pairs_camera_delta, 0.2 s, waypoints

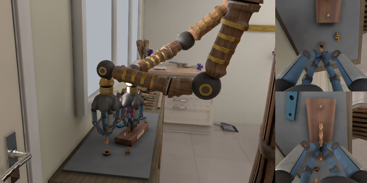R -33 176 1290, -3 97 24, 40 23 -89, 7, tips 0 -13 178, 12 0 179, 0 13 178, -14 0 179. L -140 180 1094, -2 97 25, 92 -7 38, 8, tips 0 12 179, 13 0 179, 0 -15 179, -14 0 179. Base. Camera 568, 3 -97 -24

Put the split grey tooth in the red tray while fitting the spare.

R: position x=-1 y=-15 z=-4 grip=-7 thumb thumb_x=+0 thumb_y=+10 thumb_z=-6 index index_x=-17 index_y=+0 index_z=-10 middle middle_x=+0 middle_y=-16 middle_z=-9 ring ring_x=+17 ring_y=+0 ring_z=-10 | L: position x=+0 y=+0 z=+0 grip=-8 thumb thumb_x=+0 thumb_y=-12 thumb_z=-6 index index_x=-15 index_y=-1 index_z=-8 middle middle_x=-1 middle_y=+17 middle_z=-10 ring ring_x=+17 ring_y=+0 ring_z=-10 | base forward=+0 left=+0 turn_left=+0.0
